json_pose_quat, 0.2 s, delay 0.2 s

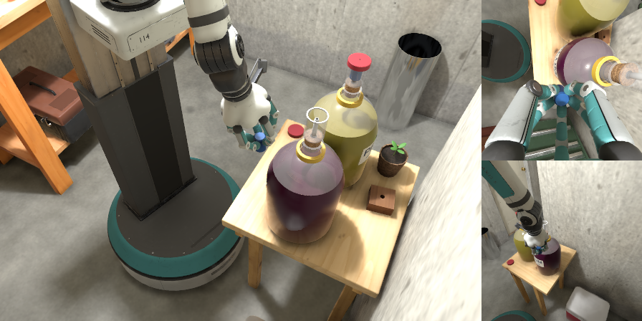R 471 5 314, 16 26 -95, 82 -58 -2, 22, tips 0 -20 147, 19 -6 147, 11 15 146, -11 15 147, -19 -6 146. Base. Camera 863 -427 964, -45 43 -78, 70 71 -1
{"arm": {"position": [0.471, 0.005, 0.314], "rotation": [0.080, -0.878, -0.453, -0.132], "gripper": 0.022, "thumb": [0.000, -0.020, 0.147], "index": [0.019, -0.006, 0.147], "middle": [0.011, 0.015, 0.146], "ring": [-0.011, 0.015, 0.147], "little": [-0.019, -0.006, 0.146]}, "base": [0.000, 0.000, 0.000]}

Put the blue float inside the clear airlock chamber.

{"arm": {"position": [0.505, 0.032, 0.406], "rotation": [0.078, -0.877, -0.457, -0.125], "gripper": 0.008, "thumb": [0.000, -0.014, 0.144], "index": [0.011, -0.003, 0.143], "middle": [0.007, 0.009, 0.143], "ring": [-0.006, 0.008, 0.143], "little": [-0.011, -0.003, 0.143]}}
